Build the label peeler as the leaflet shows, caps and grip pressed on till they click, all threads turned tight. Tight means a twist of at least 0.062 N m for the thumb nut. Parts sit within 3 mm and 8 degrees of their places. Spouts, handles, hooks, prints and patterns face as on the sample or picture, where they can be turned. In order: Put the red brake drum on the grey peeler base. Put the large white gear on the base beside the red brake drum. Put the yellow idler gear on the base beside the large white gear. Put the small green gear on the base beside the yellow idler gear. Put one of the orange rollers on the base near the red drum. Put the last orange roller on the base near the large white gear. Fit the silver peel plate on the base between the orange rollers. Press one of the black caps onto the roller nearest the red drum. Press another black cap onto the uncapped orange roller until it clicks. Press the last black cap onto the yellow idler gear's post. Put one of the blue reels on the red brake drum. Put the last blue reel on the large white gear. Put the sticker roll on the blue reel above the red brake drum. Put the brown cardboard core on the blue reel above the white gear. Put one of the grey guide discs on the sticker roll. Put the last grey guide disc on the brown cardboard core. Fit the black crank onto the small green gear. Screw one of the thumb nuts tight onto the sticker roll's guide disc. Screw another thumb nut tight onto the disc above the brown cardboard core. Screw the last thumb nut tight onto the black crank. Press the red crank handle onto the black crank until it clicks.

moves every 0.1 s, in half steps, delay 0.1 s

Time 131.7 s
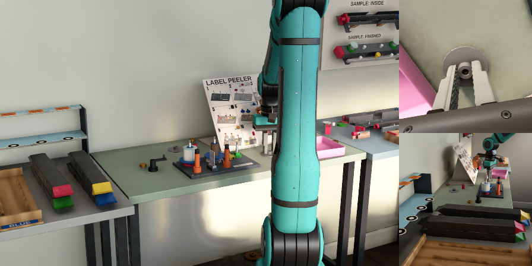C516 R561641666500600500401500484018

R500466498
R488436493
R472414487
R441406472
R413412458
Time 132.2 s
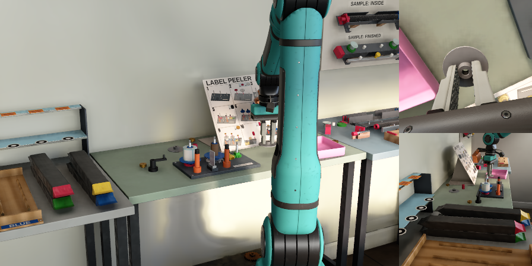C516 R556628664500600500401500484018

R387432446
R375448441
R371462438
R369466439
R369470439
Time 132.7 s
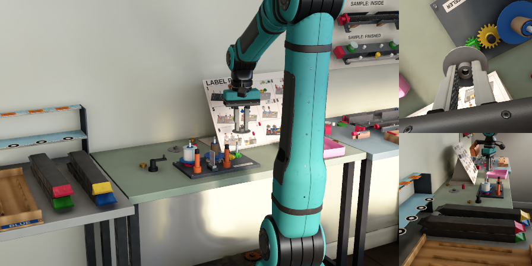C516 R530616651501600500401501484018

R369470439
R368474437
R371480438
R385498445
R406516456
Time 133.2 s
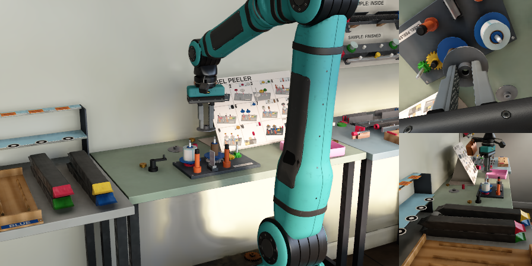C516 R502611638501600501401501484018

R441528472
R471532485
R492522494
hold
hold
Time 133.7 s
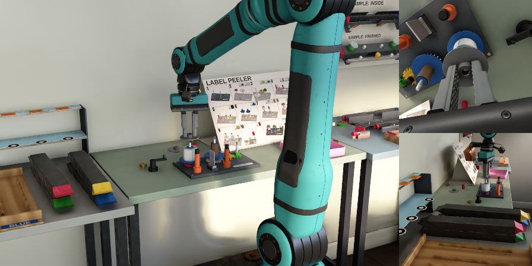C516 R494616635500600500401500484018

hold
R500506500
R500516500
R500524500
R502528500
R502528500
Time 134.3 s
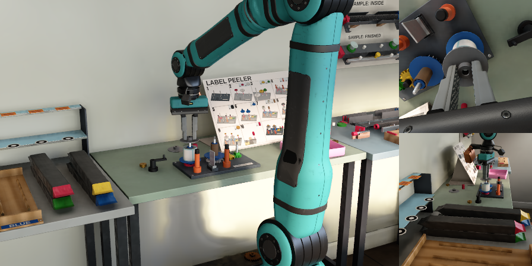C516 R494620635500600500401500484018

R502526500
R500518500
hold
R500504500
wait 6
R502504500
hold
hold
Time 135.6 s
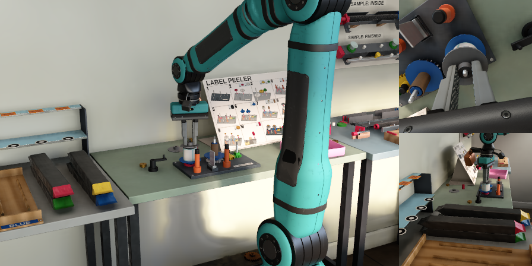C516 R494623635500600500401500484018

R500504500500500500510
hold
hold
hold
hold
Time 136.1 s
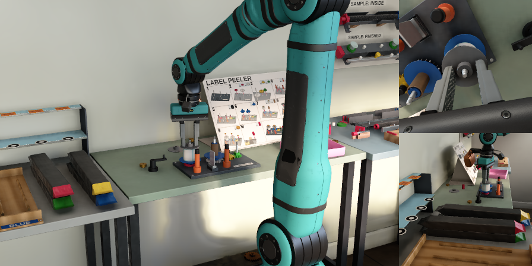C516 R494624635500600500401500484028

hold
R500484500
R497472505502504500500
R483454523502514500500
R464446546500530500500
R438450574500546500500
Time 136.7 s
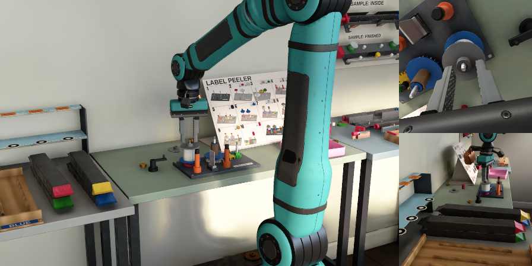C516 R493619637500600501401500489028

R422460590500558500500
R410474600500564500500
R411486603500566500500
R424508606500564500500
R447532607500560500500
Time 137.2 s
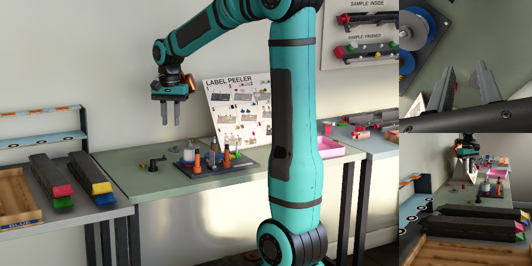C516 R475612658501600500406501533028

R491558595500546502500
R531576581502530501500
R556576558502516501500
R560568540
R547548523
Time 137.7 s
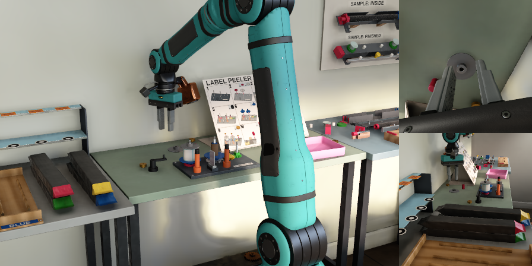C516 R476626676500600500419500558028

R534532512
hold
R509504502
hold
hold
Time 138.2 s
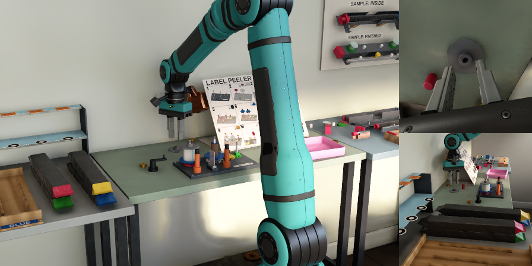C516 R482632679500600500419500558028

hold
R501506498500500500503
R501518498
R501534498
R502542500
R502536500
R502526500
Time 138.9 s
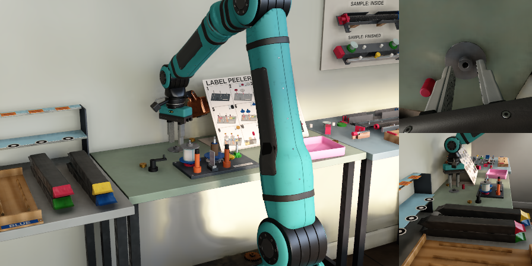C516 R482638679500600500419500558031

hold
R501504498
hold
hold
R502498500500500500469
hold
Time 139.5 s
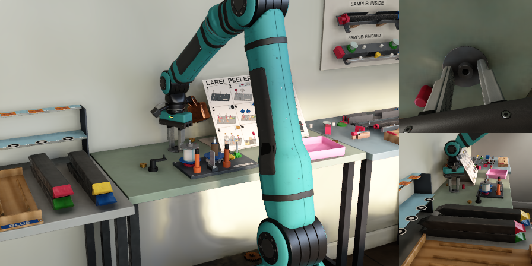C516 R482641679500600500419500558031

hold
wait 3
R497490497
R492480494
R483456490
R473430482
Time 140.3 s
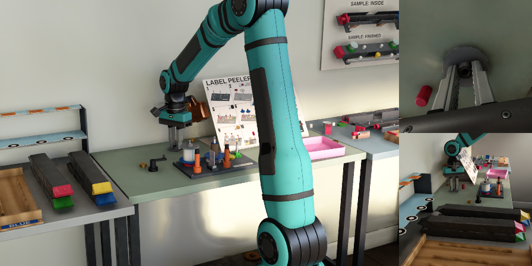C516 R481640679500600500419500558018

R472408472500498500500
R481400457500494500500
R507406440500488500500
R543414425500482500500
R577432412500476500500
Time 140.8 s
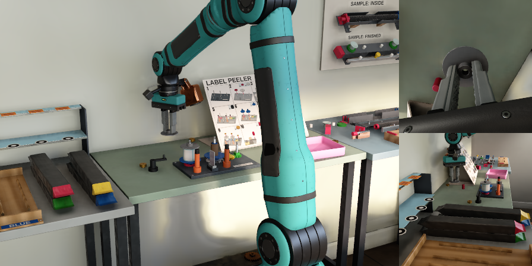C516 R477620670501600501416500555018

R598454407498470500500
R608476406498466500500
R613492411498460500500
R613500424500458500500
R604506440500458500500
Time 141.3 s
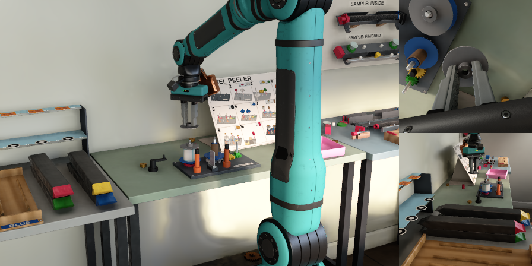C516 R499613651500600500405500532018

R583510462500464498500
R557516479500474498500
R531514492500484498500
hold
hold
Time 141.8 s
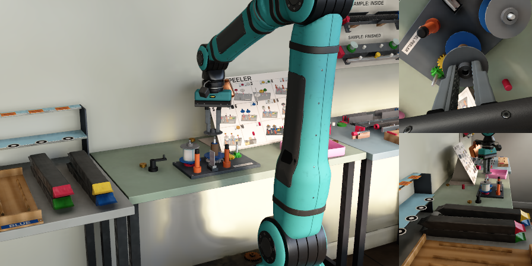C516 R514616644500600500401500510018

hold
R500506498
R500516498
R501524498
R502526500
R501526498
